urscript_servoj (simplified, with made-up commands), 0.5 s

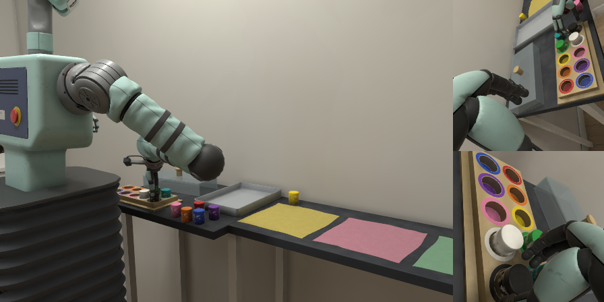R joints 36 44 -63 129 47 -78 60, 328 -52 53, 1 0 -100, 68 74 1, 45, tips 13 10 105, 18 68 105, 3 68 106. L joints 3 48 29 137 133 -126 27, 301 312 233, 0 0 -100, -58 82 0, 81, tips 13 10 103, 18 -89 104, 3 -90 105. Torso joints 285. Base. Camera -512 -1113 429, 74 65 -18, 66 -75 -2
right: servoj([0.6347, 0.7746, -1.1045, 2.2592, 0.8212, -1.3579, 1.0473])
right: rq_move(112)
right: set_thumb([0.013, 0.010, 0.105])
right: set_index([0.018, 0.068, 0.105])
right: set_middle([0.003, 0.068, 0.106])
left: servoj([0.0604, 0.8387, 0.5044, 2.3969, 2.3158, -2.2073, 0.4684])
left: rq_move(0)
left: set_thumb([0.013, 0.010, 0.103])
left: set_index([0.018, -0.089, 0.104])
left: set_middle([0.003, -0.090, 0.105])
set_torso([0.285])
set_base([0.000, 0.000, 0.0000])

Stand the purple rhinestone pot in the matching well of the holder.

right: servoj([0.6813, 0.9182, -1.0198, 2.3714, 0.9843, -1.3674, 1.0413])
right: set_middle([0.003, 0.069, 0.106])
left: servoj([0.0603, 0.8392, 0.5044, 2.3986, 2.3157, -2.2067, 0.4698])
